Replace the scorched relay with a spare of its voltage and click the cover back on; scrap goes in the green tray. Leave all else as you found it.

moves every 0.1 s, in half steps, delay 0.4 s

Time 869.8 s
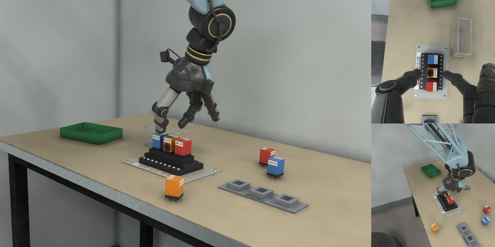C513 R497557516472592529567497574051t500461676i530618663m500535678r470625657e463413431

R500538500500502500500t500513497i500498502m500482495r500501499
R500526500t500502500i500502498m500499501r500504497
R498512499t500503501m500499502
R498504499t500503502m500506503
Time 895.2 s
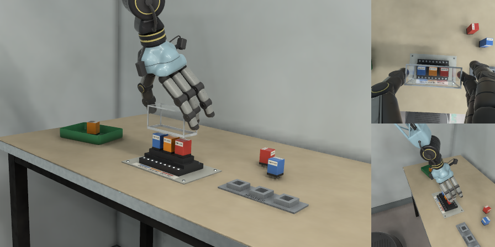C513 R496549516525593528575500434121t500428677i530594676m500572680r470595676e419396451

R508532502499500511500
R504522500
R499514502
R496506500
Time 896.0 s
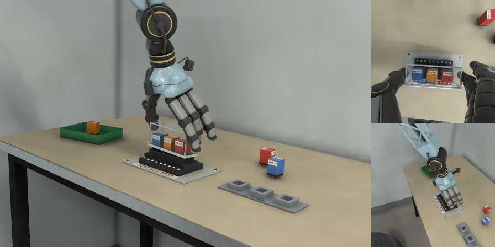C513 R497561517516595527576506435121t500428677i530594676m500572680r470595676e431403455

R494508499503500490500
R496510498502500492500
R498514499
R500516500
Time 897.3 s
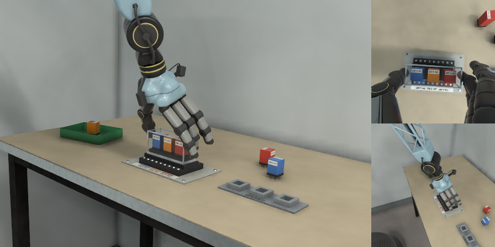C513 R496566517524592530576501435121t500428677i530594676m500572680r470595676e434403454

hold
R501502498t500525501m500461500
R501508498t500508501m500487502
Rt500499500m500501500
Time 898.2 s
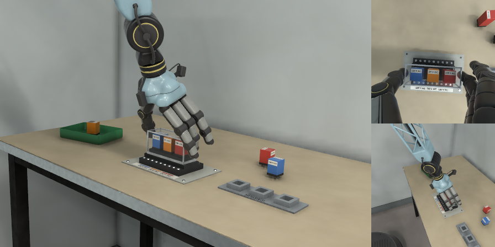C513 R496566516524593529576501435123t500425676i530594676m500572680r470595676e434403454

R500490500t500486500i500520489m500512499r500517491
R500474500i500517490m500513499r500517490
R498450499t500491499i500515490m500508499r500515490
R499430497i500511492m500504499r500513490
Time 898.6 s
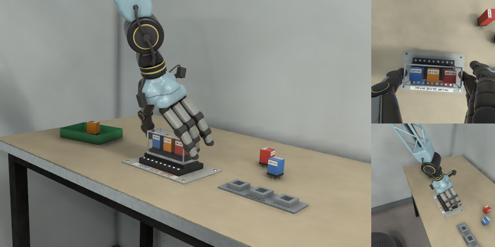C513 R496567516524593529576501435129t500423677i530595675m500575680r470596676e434404454

R492412494i500509493r500510492
R487404487i500506495
R484410483i500504497r500503497
R484422483
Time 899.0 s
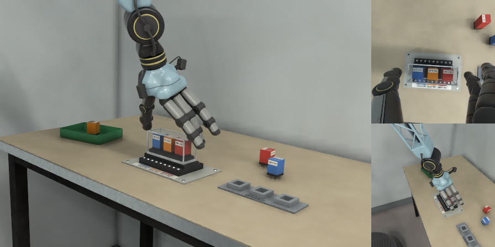C513 R496559516524593529576501435152t500409676i530616664m500589679r470616664e430401453

R487446487
R491466491
R497484496r500501500
hold
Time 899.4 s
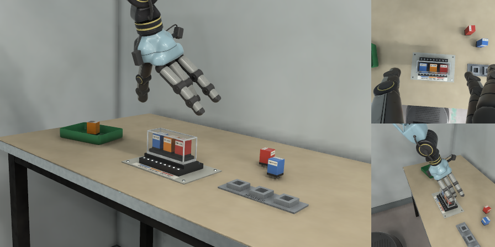C513 R493539513524592529576501435152t500408676i530625657m500590678r470624657e412391444

hold
hold
hold
hold
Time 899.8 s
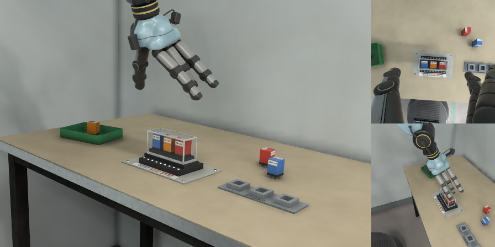C513 R492534512524593529576501435152t500408676i530625657m500590678r470625656e408389441

R499500502
hold
hold
hold
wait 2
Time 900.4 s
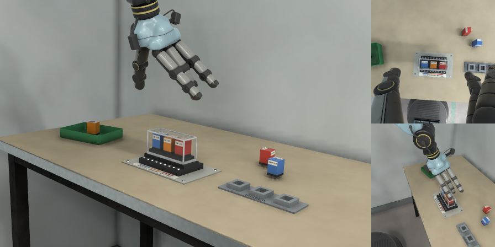C513 R491534512524593529576501435152t500408676i530625657m500590678r470625657e408389441

hold
hold
hold
hold
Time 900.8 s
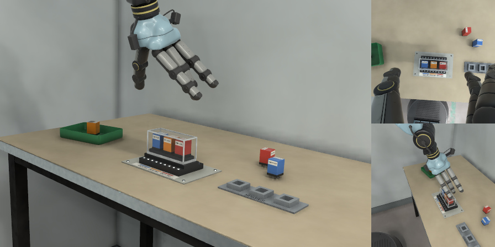C513 R491534512524593529576501435152t500408676i530625657m500590678r470625657e408389441

hold
hold
hold
hold
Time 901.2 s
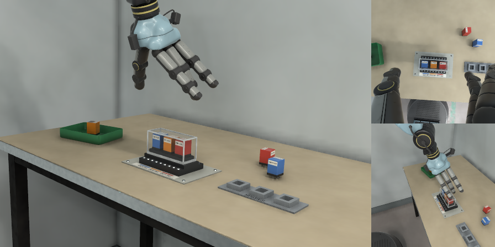C513 R491534512524593529576501435152t500408676i530625657m500590678r470625657e408389441

done
